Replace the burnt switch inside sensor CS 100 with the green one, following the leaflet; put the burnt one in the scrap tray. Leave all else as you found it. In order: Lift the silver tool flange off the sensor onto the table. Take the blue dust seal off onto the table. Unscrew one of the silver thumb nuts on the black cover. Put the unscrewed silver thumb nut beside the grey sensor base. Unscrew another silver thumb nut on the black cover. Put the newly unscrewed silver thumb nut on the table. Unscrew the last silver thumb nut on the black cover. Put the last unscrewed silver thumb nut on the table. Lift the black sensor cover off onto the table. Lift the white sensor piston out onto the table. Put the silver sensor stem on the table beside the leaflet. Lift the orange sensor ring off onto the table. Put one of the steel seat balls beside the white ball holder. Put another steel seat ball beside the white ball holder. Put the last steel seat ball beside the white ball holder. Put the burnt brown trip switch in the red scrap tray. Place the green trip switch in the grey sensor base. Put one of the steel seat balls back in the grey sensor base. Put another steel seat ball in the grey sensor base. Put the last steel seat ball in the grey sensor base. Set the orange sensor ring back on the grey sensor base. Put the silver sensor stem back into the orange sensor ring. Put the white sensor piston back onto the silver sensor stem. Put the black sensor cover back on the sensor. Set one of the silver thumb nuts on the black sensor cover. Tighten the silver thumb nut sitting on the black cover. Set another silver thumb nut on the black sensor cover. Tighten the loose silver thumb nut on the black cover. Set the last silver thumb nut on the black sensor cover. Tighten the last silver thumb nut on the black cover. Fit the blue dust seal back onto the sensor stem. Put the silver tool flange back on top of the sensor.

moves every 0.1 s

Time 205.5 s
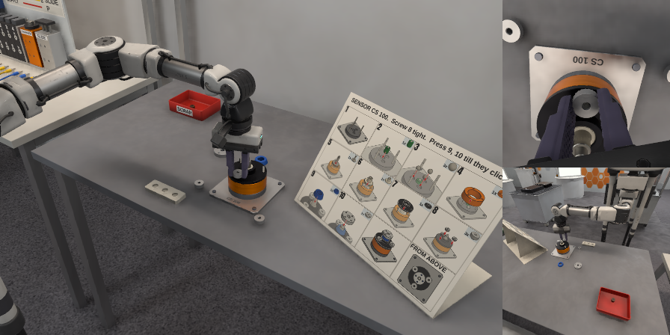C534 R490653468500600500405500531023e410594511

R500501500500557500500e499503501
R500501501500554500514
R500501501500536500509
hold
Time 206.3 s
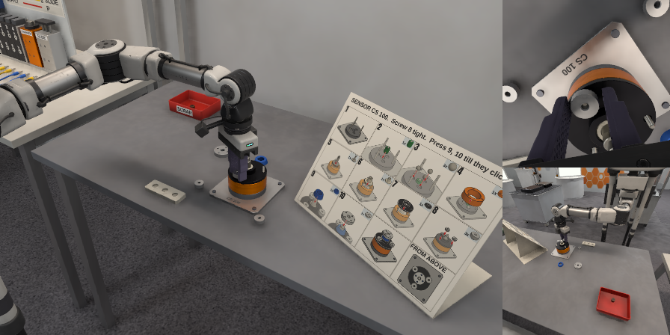C534 R489654469500600500448500586032e410596511

R494501497500507500500
R489502495500513500500e495498504
R485502494500517500500
R486500491500516500500
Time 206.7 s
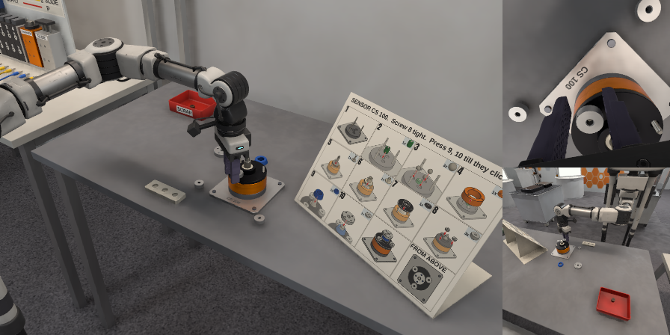C534 R485654467500600500465500594032e408595512

R496500479500511500500
R511500469
R531500478e529500474
R542500497e528500473
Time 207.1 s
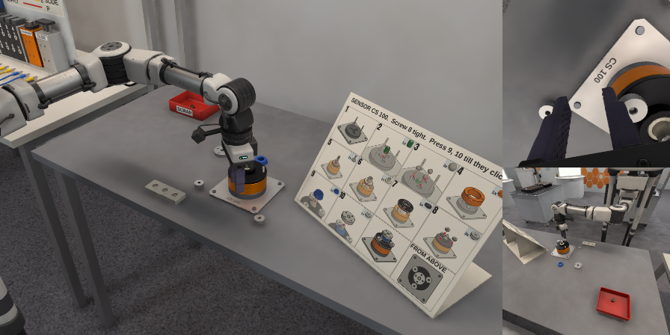C534 R492654458500600500471500596032e414596507

R531500511
R509501513
R491500506
R482499496
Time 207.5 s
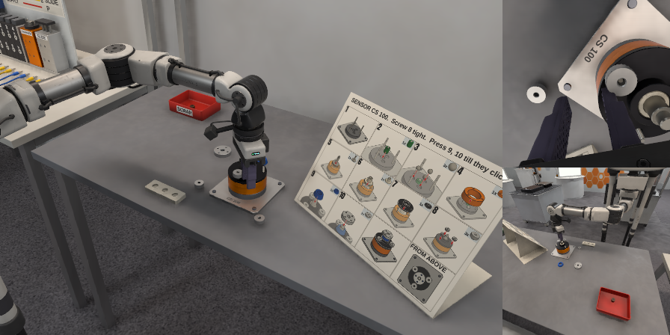C534 R496654462500600500471500596031e416596505

R475500493
R474500497
R484499496
R498499494e501496498
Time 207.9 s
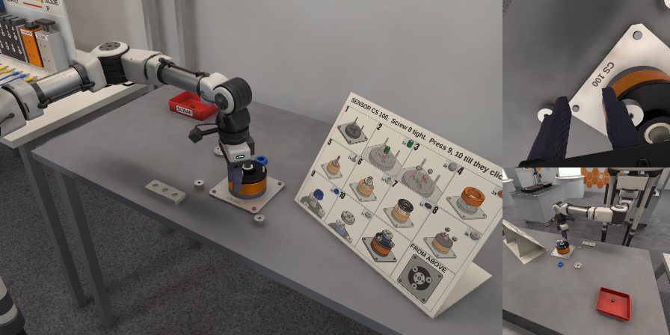C534 R488654458500600500471500596032e412596509

R519500497e514497486
R534500506e517500482
R526500514
R507501514
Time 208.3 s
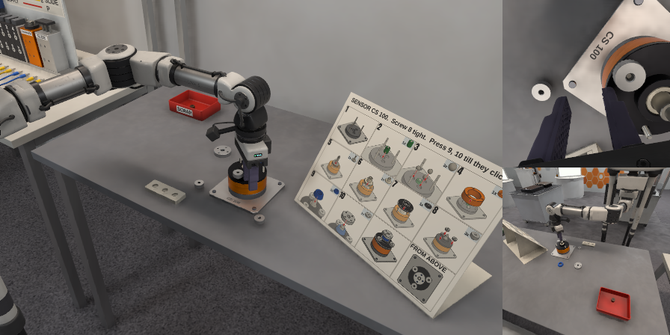C534 R497654460500600500471500596032e418596503

R490500505
R482500495
R475500493
R474500497
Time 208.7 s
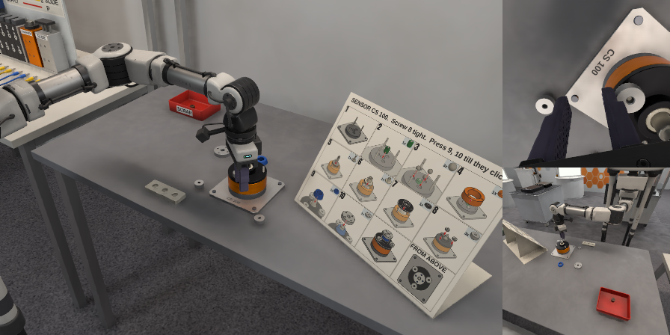C534 R491654459501600500472501596031e415596507

R484499496
R497499494e503497497
R519500498e513498487
R534501506e517500482
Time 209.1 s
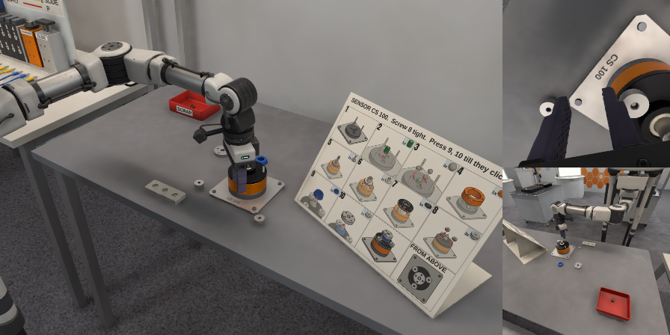C534 R493654458500600500471500596032e415596507

R526500513
R507500514
R490499505
R482500495
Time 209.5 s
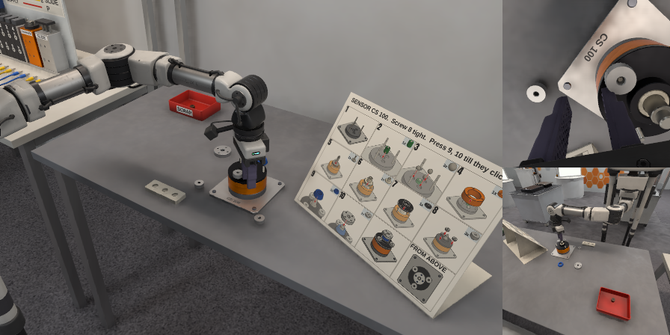C534 R496654461501600500471501596031e416596505

R474500493
R473500497
R484500496
R498500494e504496496
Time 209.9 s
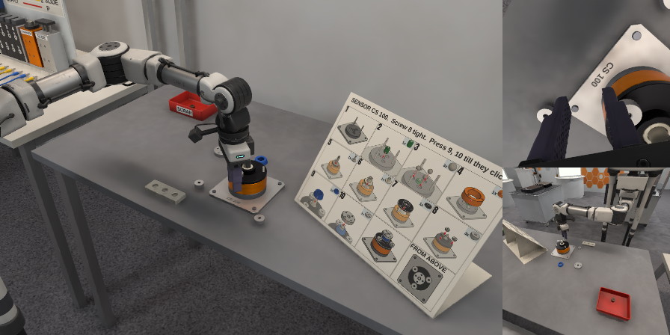C534 R488654459500600500471500596032e412596509

R520500497e514497486
R533500506
R526500513
R507500514
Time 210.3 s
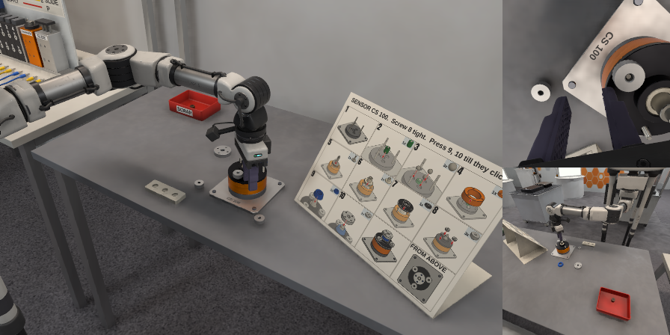C534 R497654460499600500471500596032e418596503

R490500505
R482500495
R474500492
R473500498e486496513
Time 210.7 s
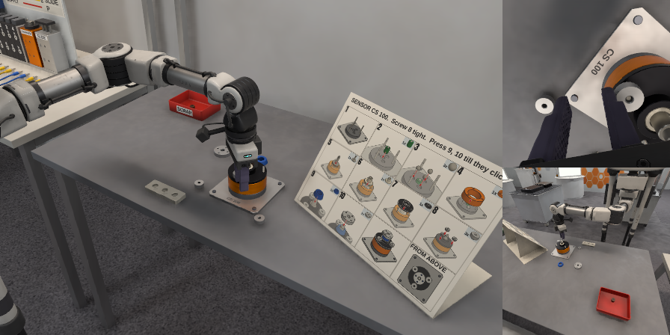C534 R492654459500600500471500596031e414596507

R483500496e493496506
R498500493e504497496
R519500497e513499487
R534500506
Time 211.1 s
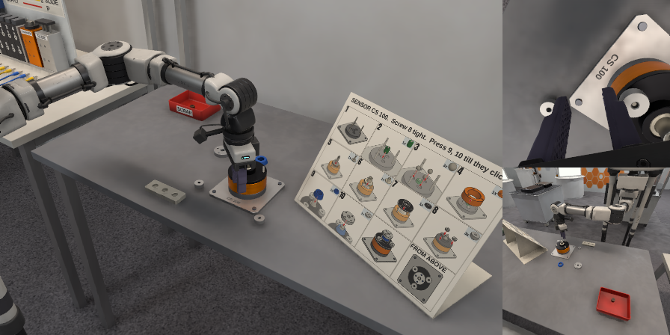C534 R493654458500600500471500596032e415595507

R526500514
R507500514
R490500505
R482500494
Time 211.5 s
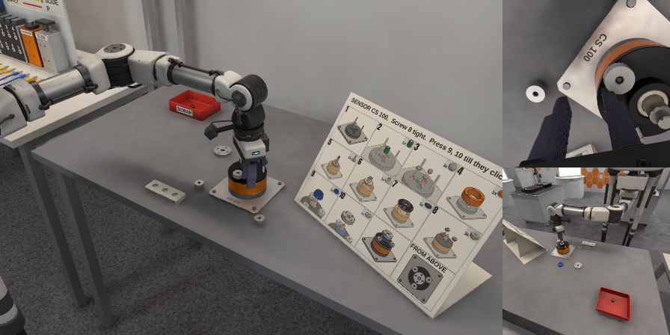C534 R496654461501600500471501596031e416596505

R475500492
R473500498
R483500496
R498500493e501496498
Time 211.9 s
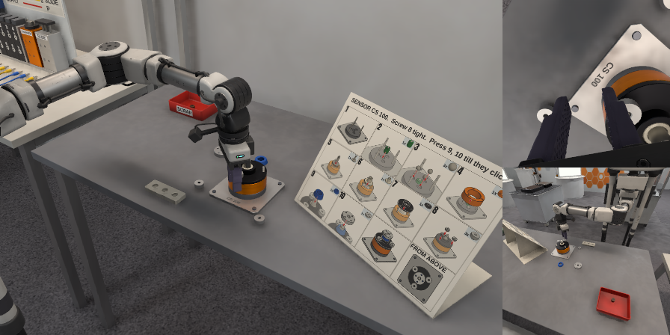C534 R488654458500600500471500596032e412596509

R520500497
R534500506
R525500514
R507500513
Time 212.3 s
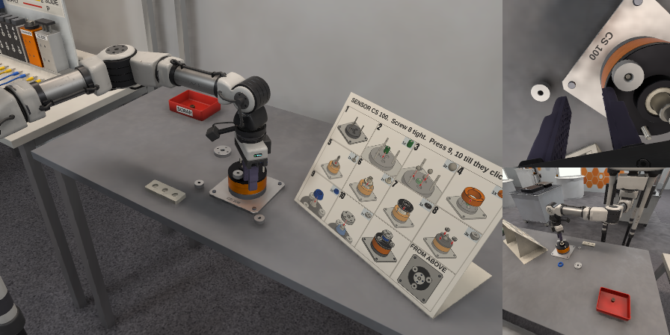C534 R497654460499600500471500596032e418596503

R490500505
R482500494
R475501493e487495512
R473500498
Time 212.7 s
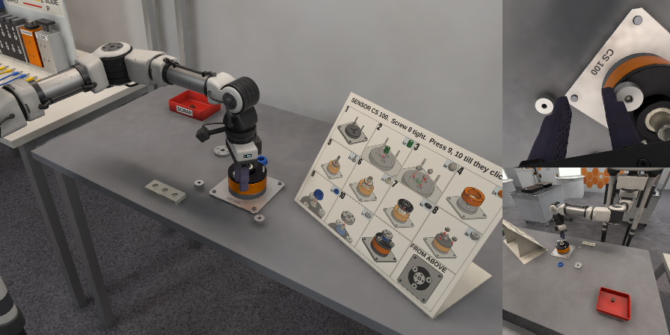C534 R491654459501600499472501596031e414596507

R483500496
R498500494
R520500497
R534500505
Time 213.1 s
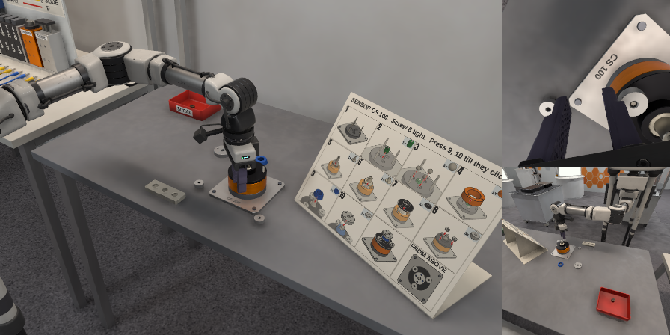C534 R493654458500600500471500596032e415596507

R527500507
hold
R501500500
R500500500
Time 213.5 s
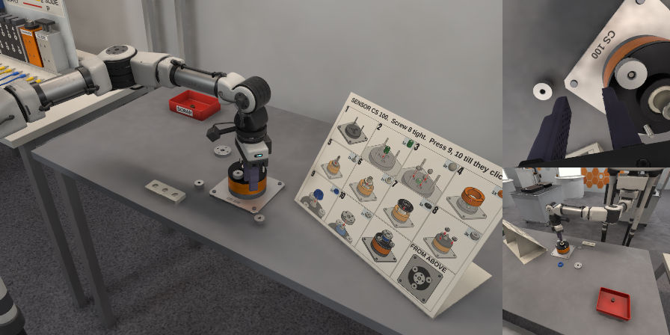C534 R498654459500600500471500596032e418597503

hold
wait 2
R499500506
R496500510
R489500505
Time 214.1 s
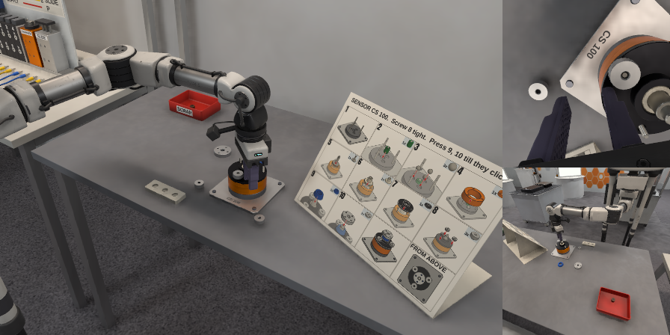C534 R497654461500600500471500596032e417597504

R482500494e489495510
R475500492
R473500497
R484500496
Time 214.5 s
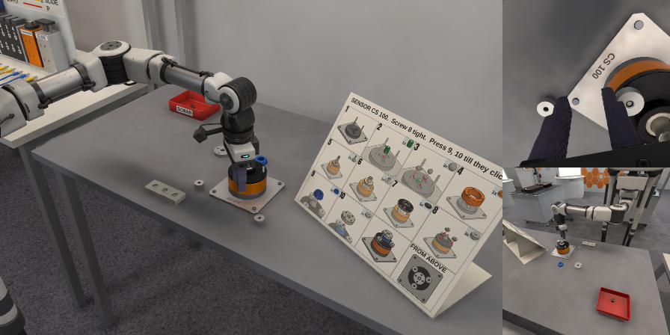C534 R489654458501600499472501596031e413596508

R497500494
R515500496
R526500503
R521500509
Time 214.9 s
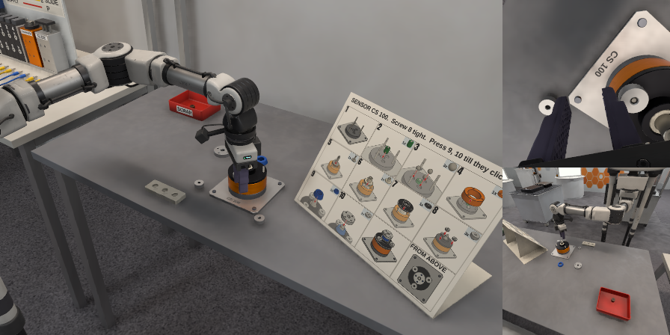C534 R493654458500600500471500596032e416596505

R505500509
R485500503
R475500496e485495514
R480500493
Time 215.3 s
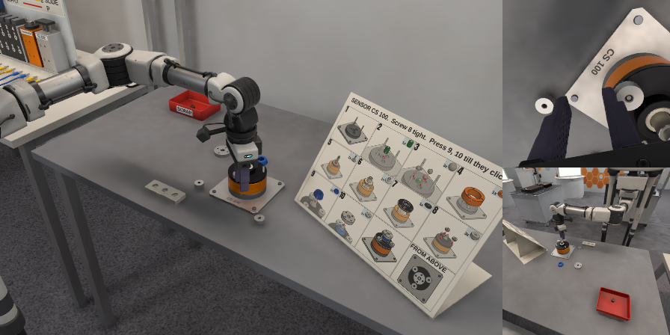C534 R491654459500600499471501596031e414596507

R495499494
R514499498
R524500504
R517501508
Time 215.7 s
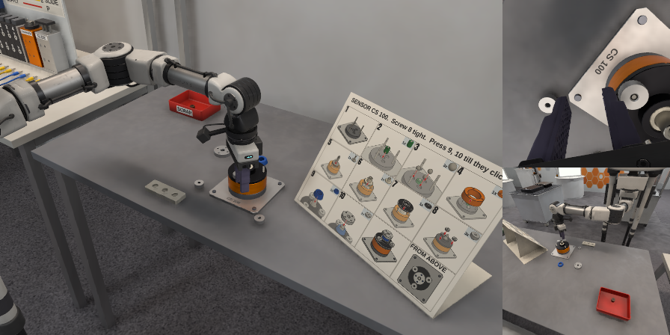C534 R494654458500600500471500596032e416596505

R503500509
R485500503
R475500496
R480500493e491495508
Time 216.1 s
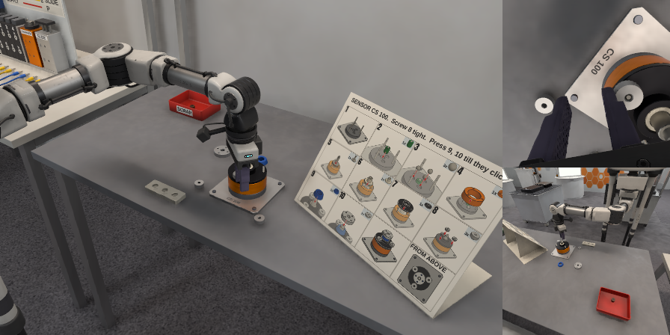C534 R491654459500600500471501596031e414596507

R495500494
R513499498
R523500504
R518501509
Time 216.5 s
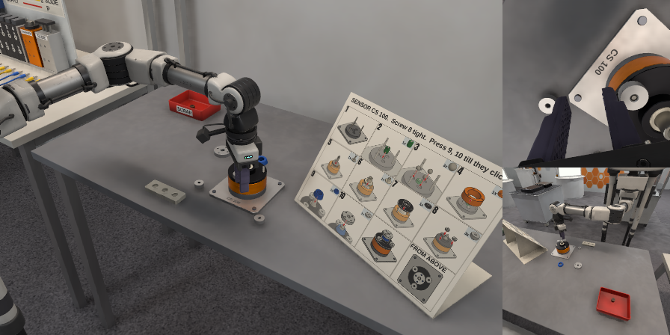C534 R493654458500600500471500596032e416596505

R504501509
R485500503
R474499495
R478500493
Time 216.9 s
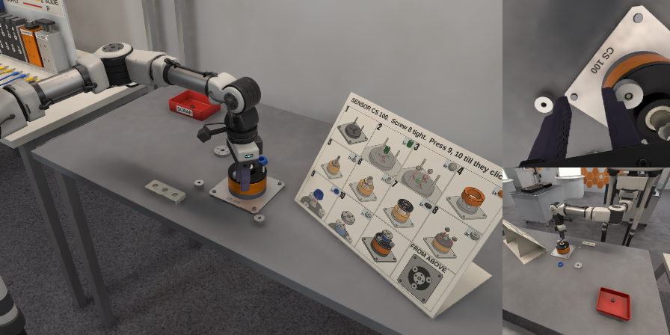C534 R491654459500600500471500596031e414596507

R492499493500497500500
R497500501500487500500e497495502
R493500508500474500500
R491500515500458500500
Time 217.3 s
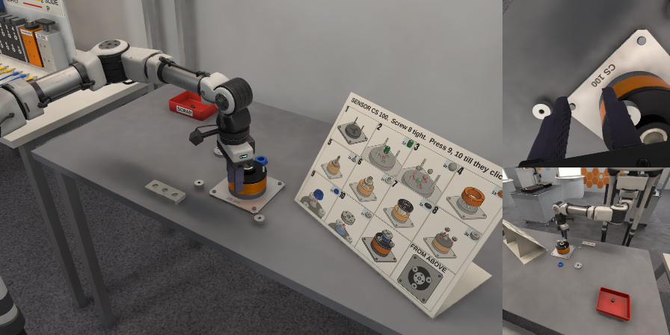C534 R488654459500600500455500589032e412595509

R495500515500446500500e491495507
R505500516500439500500e496492502
R511500515500440500500e501494498
R510500512499449500500e502497498
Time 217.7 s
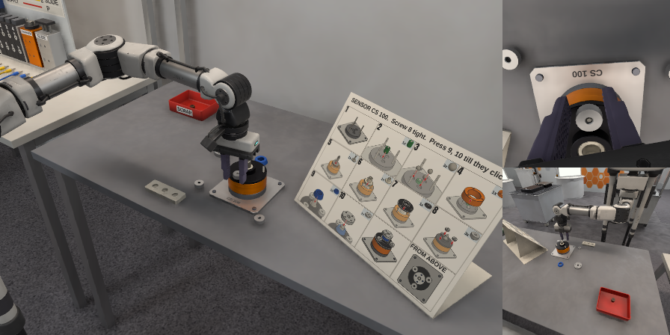C534 R488654465500600500405500531032e410593510

R506500508499462500468e501498499
R502500504500479500500
hold
R500500500
